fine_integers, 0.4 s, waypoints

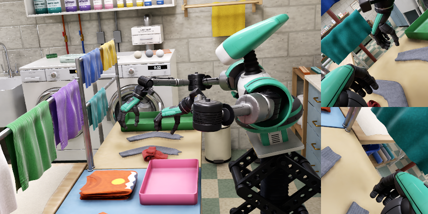R 623 -148 78, 0 1 -100, 88 47 0, 36, tips 15 21 124, 21 73 125, 4 72 125, -12 73 122, -27 75 109. L 445 11 106, 29 -9 -95, -91 30 -30, 43, tips 15 -18 124, 21 -76 125, 4 -76 125, -12 -76 121, -28 -78 109. Base. Camera 369 1550 675, 6 -96 -29, -100 -4 -8
62321,-14784,7832,-16172,-26878,-60,3636,1483,2110,12413,2077,7262,12528,402,7230,12491,-1236,7290,12172,-2729,7502,10915,44464,1073,10559,-17211,23806,-3659,4310,1476,-1771,12433,2097,-7588,12509,367,-7574,12512,-1235,-7621,12138,-2794,-7765,10906,0,0,0

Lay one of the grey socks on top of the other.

62506,-14890,4712,-16171,-26878,-67,3660,1498,2088,12414,2073,7269,12526,401,7151,12492,-1232,7298,12170,-2724,7521,10915,40470,-13374,7457,-15982,26672,-772,4332,1489,-1747,12434,2093,-7593,12507,371,-7579,12508,-1231,-7587,12137,-2789,-7782,10905,-5,-8,1
